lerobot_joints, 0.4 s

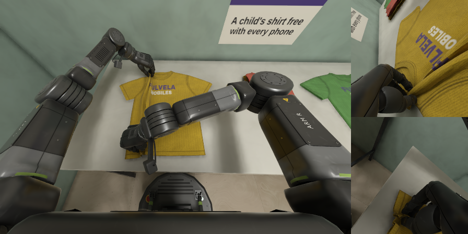R joints 89 9 -93 121 -117 57 -153, 270 141 16, 0 0 -100, 2 100 0, 1, tips 15 35 125, 22 51 126, 5 52 125, -13 47 122, -27 49 109. L joints 86 19 -63 36 99 -74 -82, 691 152 16, 20 -1 -98, -3 100 -1, 0, tips 16 -44 125, 20 -60 125, 1 -50 127, -12 -47 122, -27 -50 109. Torso joints 191. Base. Head 0 50. Camera 142 1 459, 52 0 -85, 0 -100 0
{"right_j1.pos": 89.0, "right_j2.pos": 8.8, "right_j3.pos": -92.6, "right_j4.pos": 120.5, "right_j5.pos": -116.6, "right_j6.pos": 57.4, "right_j7.pos": -152.5, "right_grip.pos": 1, "right_thumb_x.pos": 14.7, "right_thumb_y.pos": 35.3, "right_thumb_z.pos": 124.9, "right_index_x.pos": 21.7, "right_index_y.pos": 51.0, "right_index_z.pos": 125.8, "right_middle_x.pos": 5.2, "right_middle_y.pos": 51.5, "right_middle_z.pos": 125.2, "right_ring_x.pos": -12.7, "right_ring_y.pos": 47.2, "right_ring_z.pos": 121.7, "right_little_x.pos": -27.2, "right_little_y.pos": 49.0, "right_little_z.pos": 109.1, "left_j1.pos": 85.8, "left_j2.pos": 18.9, "left_j3.pos": -63.1, "left_j4.pos": 36.4, "left_j5.pos": 99.2, "left_j6.pos": -73.7, "left_j7.pos": -82.3, "left_grip.pos": 0, "left_thumb_x.pos": 16.5, "left_thumb_y.pos": -43.8, "left_thumb_z.pos": 124.8, "left_index_x.pos": 20.2, "left_index_y.pos": -59.6, "left_index_z.pos": 125.2, "left_middle_x.pos": 1.4, "left_middle_y.pos": -49.6, "left_middle_z.pos": 126.8, "left_ring_x.pos": -12.4, "left_ring_y.pos": -47.3, "left_ring_z.pos": 121.9, "left_little_x.pos": -27.2, "left_little_y.pos": -49.9, "left_little_z.pos": 109.1, "t1.pos": 191.2, "forward.pos": 0.0, "left.pos": 0.0, "turn_left.pos": 0.0, "pan.pos": 0.1, "tilt.pos": 50.0}

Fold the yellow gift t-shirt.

{"right_j1.pos": 89.6, "right_j2.pos": 8.5, "right_j3.pos": -92.0, "right_j4.pos": 120.8, "right_j5.pos": -116.0, "right_j6.pos": 58.0, "right_j7.pos": -152.1, "right_grip.pos": 0, "right_thumb_x.pos": 19.6, "right_thumb_y.pos": 72.3, "right_thumb_z.pos": 106.9, "right_index_x.pos": 19.2, "right_index_y.pos": 31.0, "right_index_z.pos": 116.6, "right_middle_x.pos": 4.7, "right_middle_y.pos": 42.5, "right_middle_z.pos": 120.7, "right_ring_x.pos": -12.4, "right_ring_y.pos": 47.3, "right_ring_z.pos": 122.0, "right_little_x.pos": -27.1, "right_little_y.pos": 48.9, "right_little_z.pos": 109.1, "left_j1.pos": 85.9, "left_j2.pos": 19.7, "left_j3.pos": -63.2, "left_j4.pos": 38.4, "left_j5.pos": 98.7, "left_j6.pos": -73.5, "left_j7.pos": -81.1, "left_grip.pos": 0, "left_thumb_x.pos": 19.2, "left_thumb_y.pos": -78.6, "left_thumb_z.pos": 106.3, "left_index_x.pos": 19.9, "left_index_y.pos": -42.6, "left_index_z.pos": 118.8, "left_middle_x.pos": 5.5, "left_middle_y.pos": -37.4, "left_middle_z.pos": 120.3, "left_ring_x.pos": -12.3, "left_ring_y.pos": -47.2, "left_ring_z.pos": 121.9, "left_little_x.pos": -27.2, "left_little_y.pos": -50.0, "left_little_z.pos": 109.1, "t1.pos": 190.9, "forward.pos": -0.1, "left.pos": -0.1, "turn_left.pos": 0.0, "pan.pos": 0.3, "tilt.pos": 50.0}
